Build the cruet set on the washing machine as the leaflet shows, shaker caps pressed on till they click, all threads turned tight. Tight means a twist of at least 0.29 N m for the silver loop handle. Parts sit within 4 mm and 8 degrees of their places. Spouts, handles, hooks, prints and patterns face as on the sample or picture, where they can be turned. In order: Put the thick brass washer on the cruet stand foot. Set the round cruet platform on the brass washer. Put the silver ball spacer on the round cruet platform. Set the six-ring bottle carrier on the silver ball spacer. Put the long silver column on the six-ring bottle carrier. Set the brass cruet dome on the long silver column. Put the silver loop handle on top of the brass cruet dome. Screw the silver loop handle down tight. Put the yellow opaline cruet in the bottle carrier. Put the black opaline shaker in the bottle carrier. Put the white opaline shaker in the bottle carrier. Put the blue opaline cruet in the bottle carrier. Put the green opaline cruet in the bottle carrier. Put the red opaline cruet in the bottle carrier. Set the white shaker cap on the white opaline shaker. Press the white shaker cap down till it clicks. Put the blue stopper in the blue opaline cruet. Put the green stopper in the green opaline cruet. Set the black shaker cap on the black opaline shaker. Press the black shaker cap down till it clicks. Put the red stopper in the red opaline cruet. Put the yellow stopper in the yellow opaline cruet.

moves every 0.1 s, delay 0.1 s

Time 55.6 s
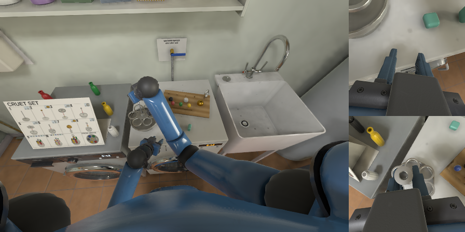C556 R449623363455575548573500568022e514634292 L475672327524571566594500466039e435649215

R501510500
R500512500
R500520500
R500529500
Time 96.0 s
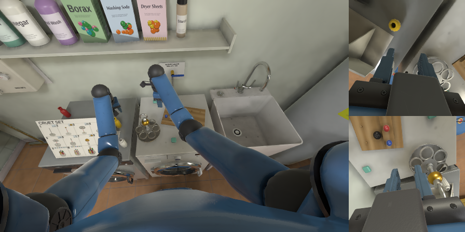C556 R476656380500600500494500400030e515617312 L402672375491598518588499548048e430637289

L473535510498493500500
L479529505499494500500
L486522501500496500500
L491514499500498500500
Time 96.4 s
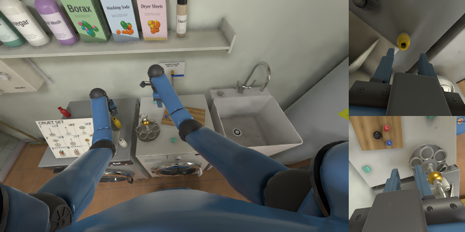C556 R476656379501600500494500400030e515617312 L390686379491599514582500557048e424631295

L496507499500499500500
R500499500
hold
hold
L500505500
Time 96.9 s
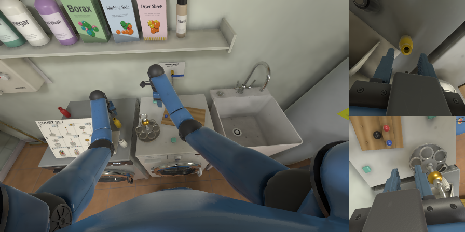C556 R476656380501600500494500400030e515617312 L389688379490599514581500558048e423631296

L500511500
L500517500
L500521501500500501500
L500521501
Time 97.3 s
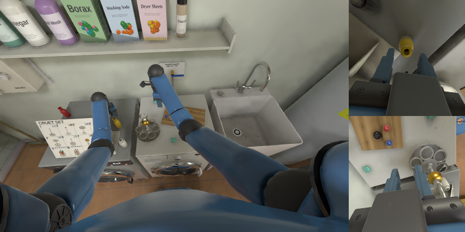C556 R476656380501600500494500400030e515617312 L389693379490599514581500558048e423631296

L500517500
L500513500
L500509500500500500460
L500504500500500500460
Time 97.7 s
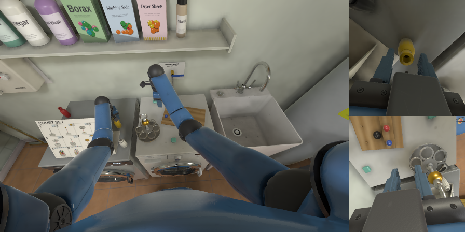C556 R476656380501600500494500400030e515617312 L388701379490598514581500558048e422629297

L501501499500500500460
hold
L500499500500500500464
hold
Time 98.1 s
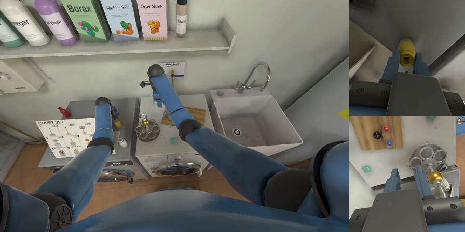C556 R476656380501600500494500400030e515617312 L389702379490598514581500558026e422629297

L500498500
L500492500
L501484501501501500500
L506475503502502502500
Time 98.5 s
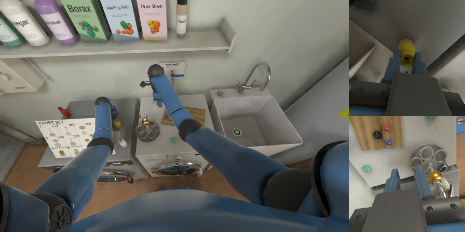C556 R476656379501600500494500400030e515617312 L388701379490598514581500558026e422629297

L512467504503503503500
L523460502505506504500
L533458496507508504500
L539461487507509504500
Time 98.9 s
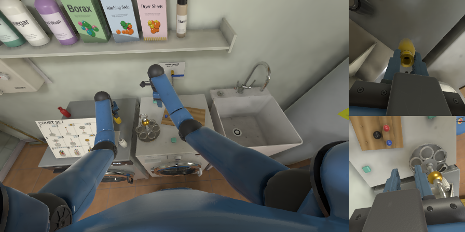C556 R476656380501600500494500400030e515617312 L394687381487597520584501554026e427634293

L542467478506509503500
L543474470504509501500
L542481464502509499500
L543488461500511499500
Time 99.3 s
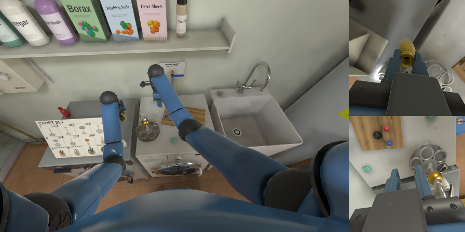C556 R476656380501600500494500400030e515617312 L412672372486594530591500542026e435643280

L545494461498512499500
L545501466494513498500
L544507471491514498500
L538512478490512499500
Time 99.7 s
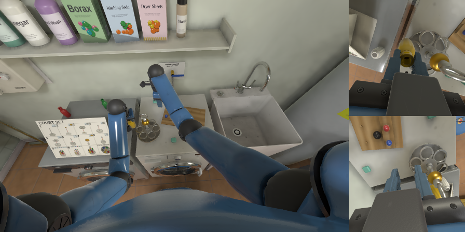C556 R476656380501600500494500400030e515617313 L431669356493595529597500525026e442649268

L530514485491510499500
L518513491494506499500
L508511495497503499500
L503507498
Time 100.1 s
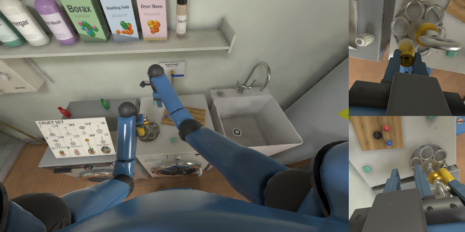C556 R476656380501600500494500400030e515617312 L444675349497598518599501511026e444649265

hold
hold
hold
L499503500500500501500
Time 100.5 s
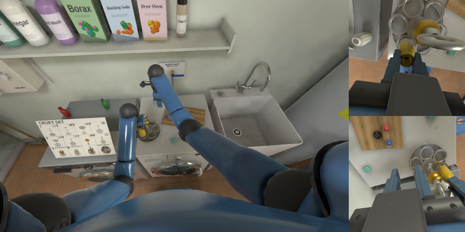C556 R476656380501600500494500400030e515617312 L445677348498598517600500510026e444650265

L499507500
L499511500
L499514499
L500519499
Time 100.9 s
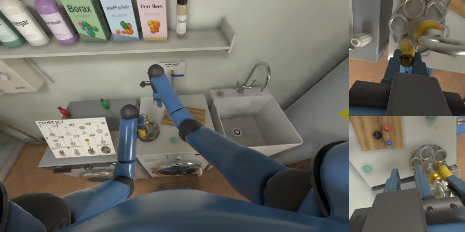C556 R476656380501600500494500400030e515617312 L445680349498598517600501510026e444650264

L500522499
L500518500
L500512500500500500510
L501506500
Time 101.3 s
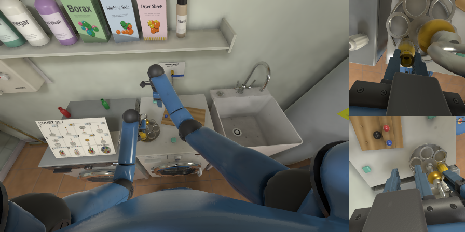C556 R476656380501600500494500400030e515617312 L444689348498598517600501510026e444650261

hold
hold
hold
L500500499
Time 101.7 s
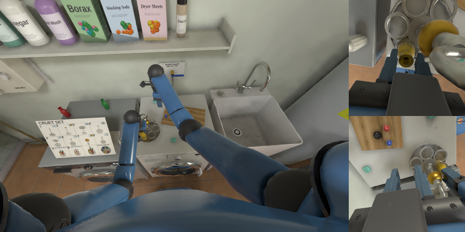C556 R476656380501600500494500400030e515617312 L445690349498599517600501510036e444650261

hold
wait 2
L500493499
L500486498
L500477498
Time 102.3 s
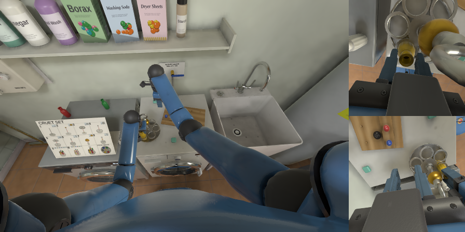C556 R476656380501600500494500400030e515617312 L445689348498599517600501510036e444650261

L499472498500500500510
L493472501503500500500
L484476506506498500500
L471482516510497501500
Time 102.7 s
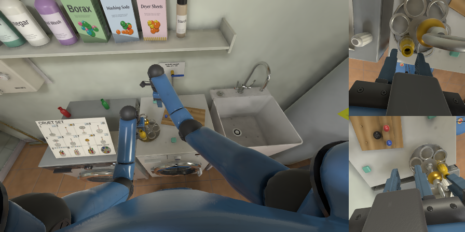C556 R476656380501600500494500400030e515617312 L443678348498598519600501510044e444650262

L463488526512496501500
L464494533511496501500
L469499535509497502500
L476501532507498502500
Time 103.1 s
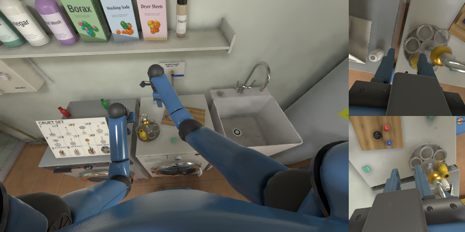C556 R476656380501600500494500400030e515617313 L429673358495594534599500515046e441649266

L483502526505499501500
L489502518503499501500
L494501511502499501500
L497500505
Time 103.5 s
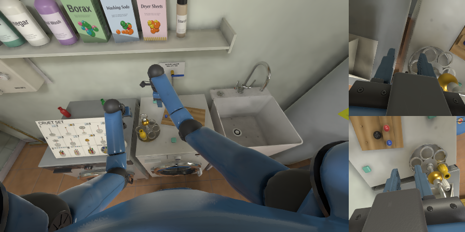C556 R476656379501600500494500400030e515617312 L421673369493591541599500517046e438647271

hold
hold
hold
B499501499
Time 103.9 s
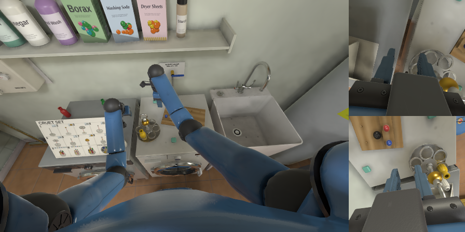C556 R476656380501600500494500400030e515617312 L420673371492591541598501518046e438647273

B498505495
L500500499 B496512489
B493518483
B490523478
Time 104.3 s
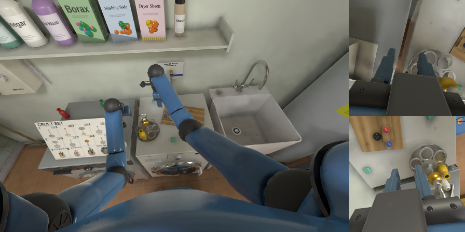C556 R476656379500600500494500400030e514617312 L419673371492591541598501518046e437647272

B489528473
B488534468
B486538464
B484541461
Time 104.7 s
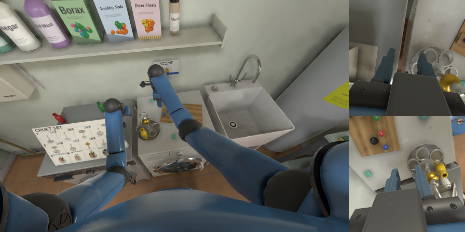C556 R476656380500600500494500400030e515617314 L420673371492591541598501518046e439647273

B484543459
B484545457
B483547455
B483547454
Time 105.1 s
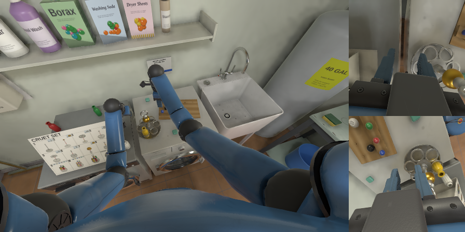C556 R476656380500600500494500400030e515617314 L420673371492591541598501518046e439647273

B483547455
B483546456
B484544458
B485541461
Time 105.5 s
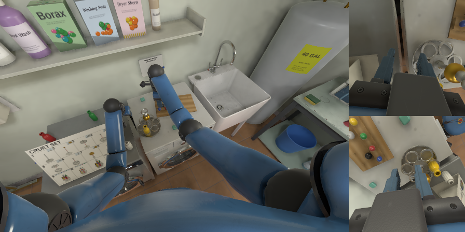C556 R476656380501600500494500400030e516617314 L420674371492591541598501518046e440647273

B486538464
B487534467
B489529471
B490524477
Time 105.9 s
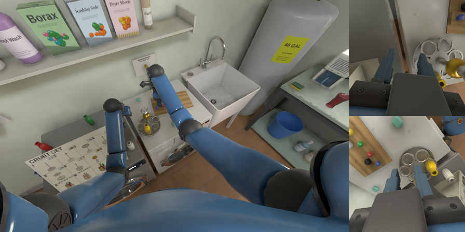C556 R476656380501600500494500400030e516617314 L420674371492591542598500518046e440647273

B492518482
B495513487
B497507493
hold
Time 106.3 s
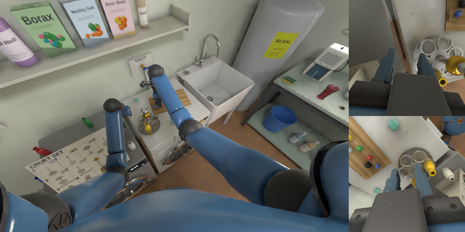C555 R476656380501600500494500400030e516617313 L420674371492591542598500518046e439647273

hold
hold
hold
hold
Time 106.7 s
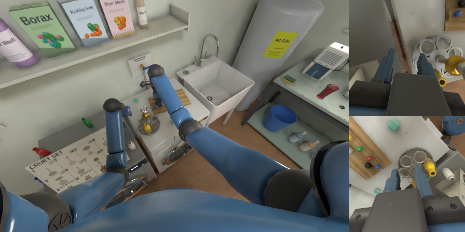C556 R476656379500600500494500400030e514617312 L420674371492591541598501518046e438647272

hold
L492501499498503501500
L483503498496507501500
L471505497494513502500
